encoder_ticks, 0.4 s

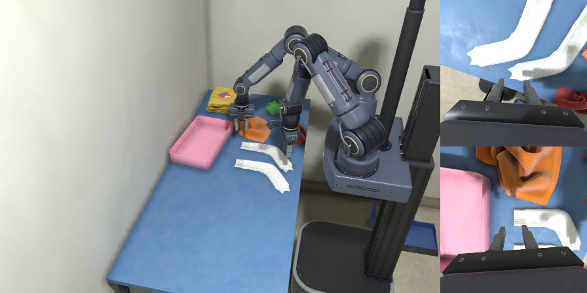R joints -20 64 -27 77 7 43 84, 567 -145 107, 1 1 -100, -99 -13 -1, 35. L joints -42 57 -7 116 -29 22 84, 330 -15 108, 1 1 -100, 33 -95 0, 43. Torso joints 593. Base. Camera 206 1350 1159, 24 -76 -60, -96 -28 -3
1823,2781,1741,2924,2123,2543,3008,35,1576,2696,1965,3362,1719,2301,3003,43,593,0,0,2048

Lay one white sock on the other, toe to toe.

1836,2852,1733,2872,2149,2562,3069,35,1544,2770,1901,3396,1770,2146,3108,43,593,0,0,2048
